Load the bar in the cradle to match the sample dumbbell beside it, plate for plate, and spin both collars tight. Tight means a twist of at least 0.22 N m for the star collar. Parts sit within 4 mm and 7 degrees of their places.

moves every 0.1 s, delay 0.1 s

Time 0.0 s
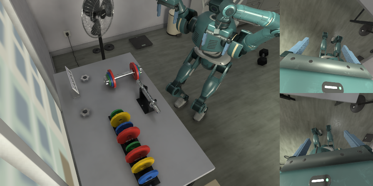C549 R540636511500600500430500571110e549607582 L598649456501600501430500571110e670614456

hold
B501501500
B503503498
B507507496
B511511494
B515514493
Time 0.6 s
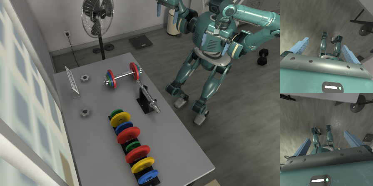C549 R540636510500600499430500572110e549607581 L597649455501600500430500571110e670614454

B518517491
B522521490
B525524488
B528526486
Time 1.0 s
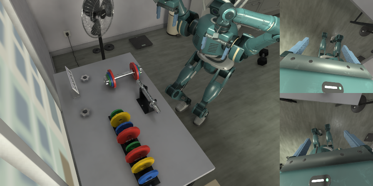C549 R539636503500600499432501573110e549607573 L595649446501600500432500573110e667614443

B530528485
B533531484
B535534483
B537535482
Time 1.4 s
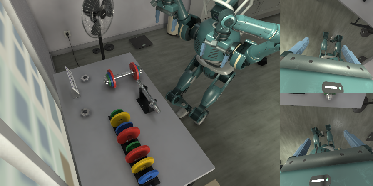C549 R536636490500600499435501576110e549607560 L589649431501600500435500576110e661614425

B539537481
B541538480
B542539479
B542539479
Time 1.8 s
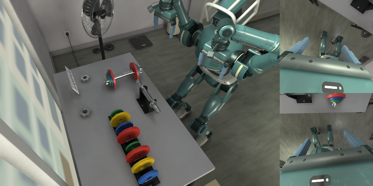C549 R532636473500600499439500580110e549607542 L582649411501600500439500579110e653614402

B542540479
B543540479
B543540479
B542539480
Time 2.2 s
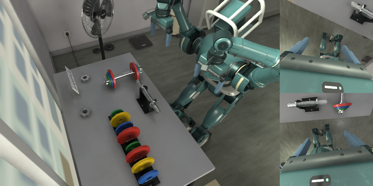C549 R526636455500600499444500583110e547607523 L572649391501600500444500583110e643614376

B540538480
B539537481
B538536481
B537534482
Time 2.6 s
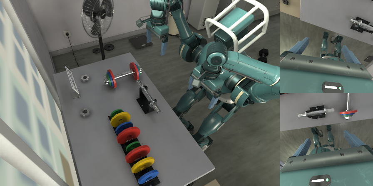C549 R518636436500600500450500587110e544607501 L560649369501600500450500586110e628614348

B534532483
B531529485
B528527486
B526525487
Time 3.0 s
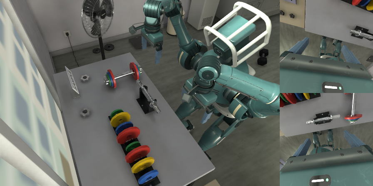C549 R512636424500600500454500589110e541607490 L551649355501600500454500589110e620614334

B523522489
B520518491
B516515492
B512512494
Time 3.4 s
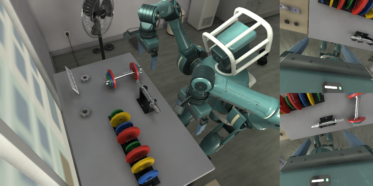C549 R508636415500600500457500590110e538607480 L544649344501600500456500590110e612614321

B508509496
B505505497
hold
hold
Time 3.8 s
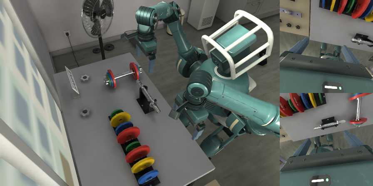C549 R506636411500600500458500591110e537607475 L541649340501600500458500591110e609614316

hold
hold
hold
hold
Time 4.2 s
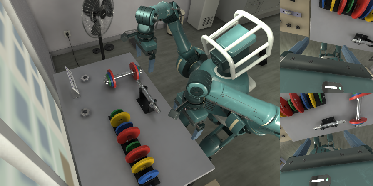C549 R506636412500600500458500591110e537607475 L541649340501600500458500591110e609614316

R497508491500500500460e490505495 L493506497500500500460
R493518480500500500460e484508488 L485513493500500500460
R488529468500500500460 L474522488500500500460
R487534461500500500460 L467528485500499500460
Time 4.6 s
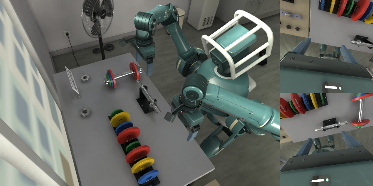C549 R504641406500600500458500591092e534609473 L537652339501600500458500591095e607614315

R486537457500499500460 L464531484500499500460
R485538456500499500460 L463532484500500500460e472511500
R486538457500500500466 L463532484500500501463e472512502
R486538457 L464531484e471514502
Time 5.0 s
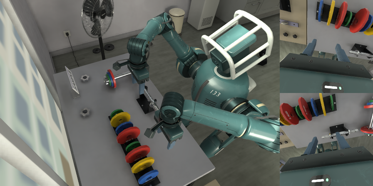C549 R498656389500600500457500590056e527613460 L522665332501600500457500590059e595619314

R486538457 L465531484e470518501
R485538457 L466529484e470523498
R485538457499499501500 L473524488500499500500e475522498
R486536459 L481517492
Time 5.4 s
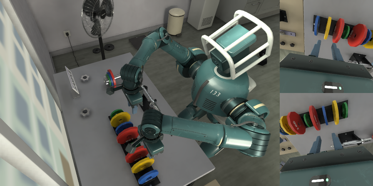C549 R492672371501600500457500591036e522622442 L508678326501600500457500590036e583627315

R489530466 L490508496
R492521476500500500500
R496511488
Re498506496
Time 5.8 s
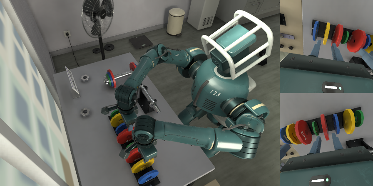C549 R487683358500600500457500590036e521634427 L504681325501600500457500590036e578631315

R499500500
L500500500
R500501500
R500507500
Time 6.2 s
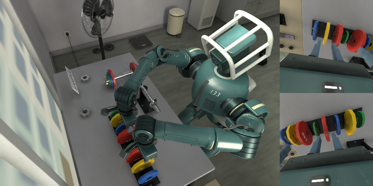C549 R487684358500600500457500590036e520636426 L504681325500600500457500590036e578631315

R500515500499500500500
R500524500
R499528500
R500524500
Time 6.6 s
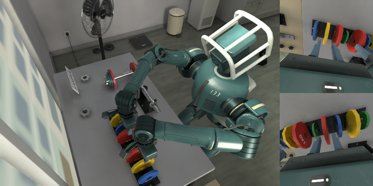C549 R487691358500600499457501590036e519636427 L504681325500600500457500590036e578631315

R500517500
R500509500
hold
hold
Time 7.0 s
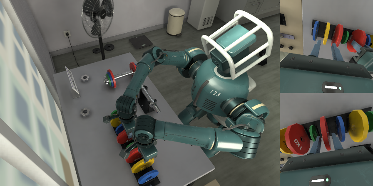C549 R487698358500600499457501590036e517639428 L504681325501600500457500590036e578631315

R500499500500500500464
hold
hold
R500500500
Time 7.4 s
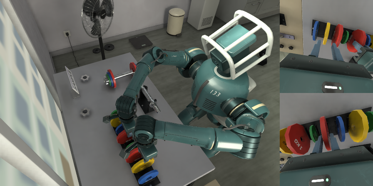C549 R487697358500600499457501590019e517639428 L504681325501600500457500590036e578631315

hold
hold
R500498500
R500489500
R500478500
